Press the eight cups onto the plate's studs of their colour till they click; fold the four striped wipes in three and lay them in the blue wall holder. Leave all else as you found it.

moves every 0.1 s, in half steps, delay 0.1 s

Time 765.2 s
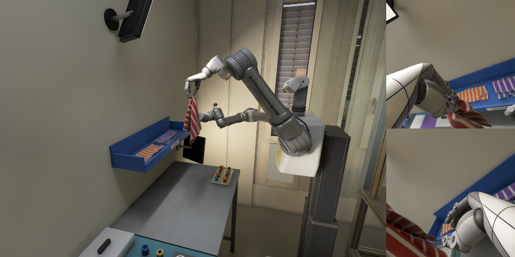C516 R498585585466514407406499534024t515530634i525571636m506571636r489571631e614594667 L495542563479598498597521512000t516462636i526448635m506446637r489449631e551499478

Lt503472489
Lt503472489
Lt503472489
Lt503472489
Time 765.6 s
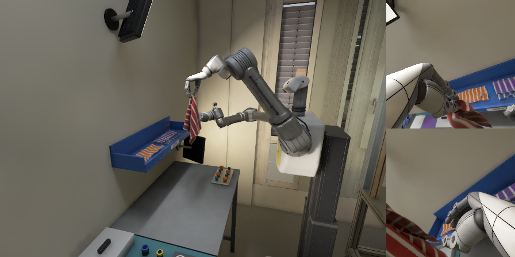C516 R498585585466515407406500534024t515530634i525571636m506571636r489571631e614594667 L495541563479598498597521512000t516462636i526448635m506446637r489449631e551499478

L503498495t503472489
R503498495 L502498493t503472489
Lt503472489
Lt503472489
Lt503472489
Lt503472489
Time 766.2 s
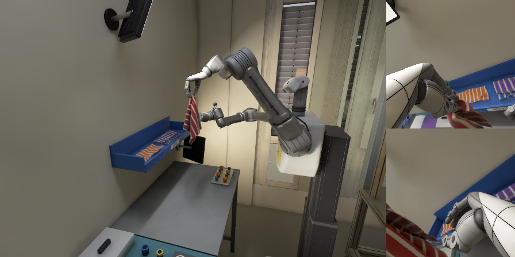C516 R498585585466515407406500534024t515530634i525571636m506571636r488571631e614594667 L495541563479598498597521512000t516462636i526448635m506446637r489449631e551499478

L503498497t503472489
Lt503472489
Lt503472489
Lt503472489
Lt503472489
Lt503472489
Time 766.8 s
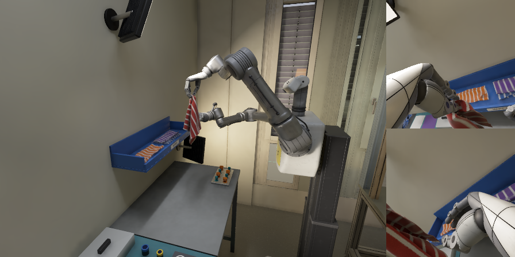C516 R498585585466515407406500534024t515530634i525571636m506571636r488571631e614594667 L495541563479598498597521512000t516462636i526448635m506446637r489449631e551499478

Lt503472489
R501498489 Lt503472489
R494500477 Lt503472489
R487500462498500501500 Lt503472489
R482502453e458518482 Lt503472489
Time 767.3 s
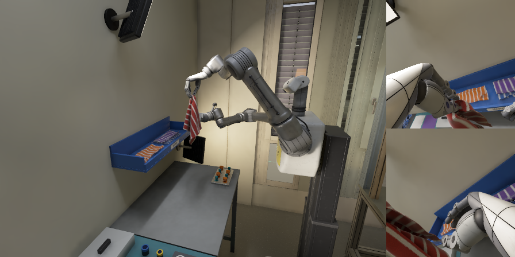C516 R497585582466514407406500534024t515530634i525571636m506571636r488571631e612595667 L495541563479598497597521512000t516462636i526448635m506446637r489449631e551499478

R484504453e458516480 Lt503472489
R487502456e462514481 Lt503472489
R489500461e466516482 Lt503472489
R491500467500500500500e472514484 Lt503472489
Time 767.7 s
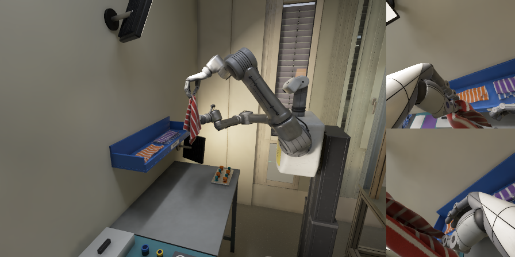C516 R494586573466514407406500534024t515530634i525571636m506571636r489571631e605598663 L495541563479598498597521512000t516462636i526448635m506446637r489449631e551499478

R494500468e473516484 Lt503472489
R492500471 Lt503472489
R494500475 Lt503472489
R496500482 Lt503472489
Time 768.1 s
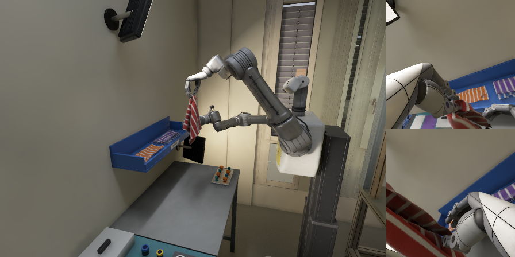C516 R492586568466513407406500534024t515530634i525571636m506571636r489571631e599601660 L495541563479598498597521512000t516462636i526448635m506446637r489449631e551499478

R501498489 Lt503472489
R502498493 Lt503472489
Lt503472489
Lt503472489
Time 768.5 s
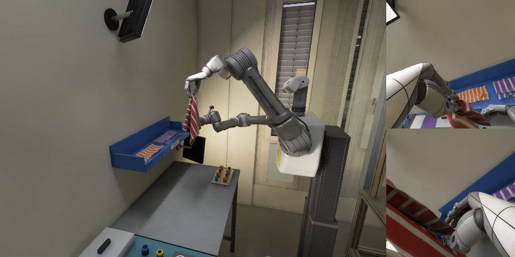C516 R491587566466513407406500534024t515530634i525571636m506571636r488571631e598602659 L495541563479598498597521512000t516462636i526448635m506446637r489449631e551499478

Lt503472489
Lt503472489
Lt503472489
Lt503472489
Lt503472489
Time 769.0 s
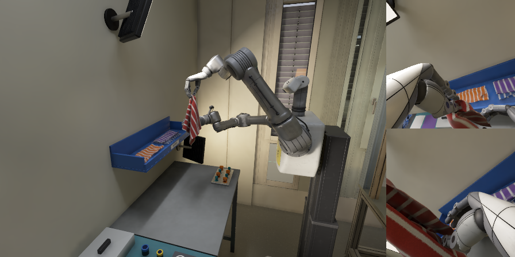C516 R491587566466513407406500534024t515530634i525571636m506571636r489571631e598603659 L495541563479598498597521512000t516462636i526448635m506446637r489449631e551499478

Lt503472489
Lt503472489
Rt500501500i500498500m500498500r500498500 Lt503472489
R503498495t501505500i500494500m500494500r500495500 Lt503472489
R504498494r500495500 Lt503472489
R506498492t501504500i500494500m500494500r500495500 Lt503472489
R506498492502500499500t501504500i500494499m500494499r500495500 Lt503472489
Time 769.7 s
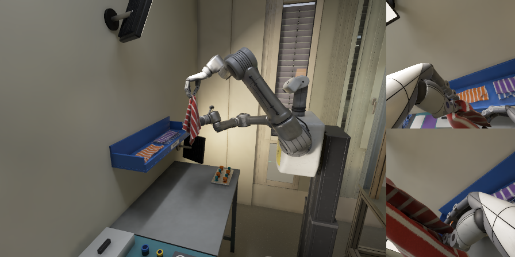C516 R492587566466513407406500534015t516535634i525566636m506565636r489566631e598603659 L495541563479598498597521512000t516462636i526448635m506446637r489449631e551499478

R506498494i500494499m500494499r500495500 Lt503472489
Rt501504500i500495500m500495500r500495500 Lt503472489
Rt501504500i500496500m500496500r500495500 Lt503472489
Rt501504500i500496500m500495500r500495500 Lt503472489
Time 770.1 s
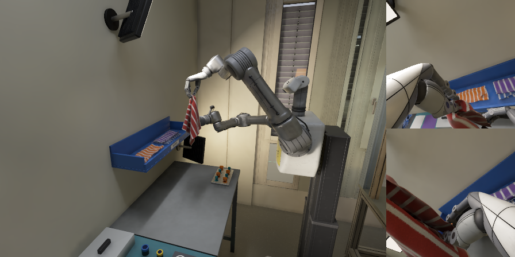C516 R492587565466514407406500534003t517539634i525559635m506558635r489560632e598602659 L495541563479598498597521512000t516462636i526448635m506446637r489449631e551499478

Rt501504500i500495500m500495500r500494500 Lt503472489
Rt501504500i500496500m500495500r500494500 Lt503472489
Rt501505500i500495499m500496500 Lt503472489
Rt501506500 Lt503472489
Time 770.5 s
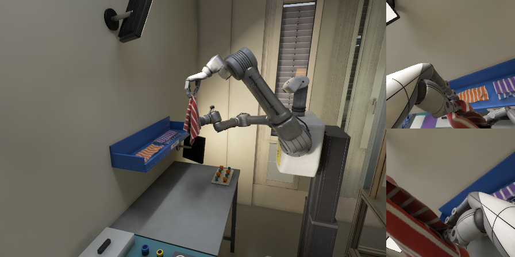C516 R492587565466514407406500534000t517541635i525555636m506554636r489553632e598602659 L495541563479598498597521512000t516462636i526448635m506446637r489449631e551499478

Rt501506498m500497498 Lt503472489
Rt502516495i497491497m500493497 Lt503472489
Rt503523491i496486495m499491496 Lt503472489
Rt503526490i496486494m499490495 Lt503472489
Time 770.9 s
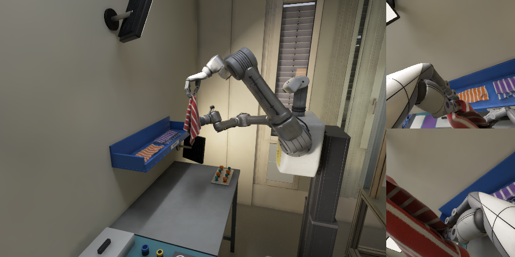C516 R492587565466514407406500534000t517542635i525554636m507554637r489552632e598602659 L495541563479598498597521512000t516462636i526448635m506446637r489449631e551499478

Rt503526490m499491495 Lt503472489
Rt503526490 Lt503472489
Rt503526490 Lt503472489
Rt503525490 Lt503472489
